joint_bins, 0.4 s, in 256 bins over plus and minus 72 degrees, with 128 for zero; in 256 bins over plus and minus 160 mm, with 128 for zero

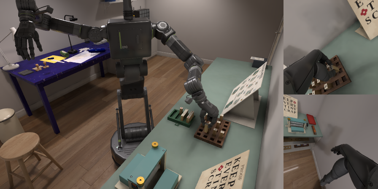R joints 10 107 15 101 102 -74 15, 395 -463 479, 0 0 -100, 100 0 0, 96, tips 15 -12 123, 21 106 124, 4 106 125, -13 107 122, -28 104 102. L joints 51 32 -50 70 18 -82 75, 602 336 101, 0 0 -100, -67 -74 0, 4, tips 15 -32 124, 16 -58 126, 6 -44 68, -10 -40 60, -21 -40 55. Torso joints 383. Base. Camera 1251 -73 722, -85 10 -52, 13 99 -3

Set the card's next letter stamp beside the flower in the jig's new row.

128 128 128 128 128 128 128 255 128 128 128 128 128 128 128 128 128 128 128 128 128 128 128 118 138 128 164 129 108 140 0 128 128 128 128 128 128 128 128 125 128 127 126 128 127 126 128 128 128 128
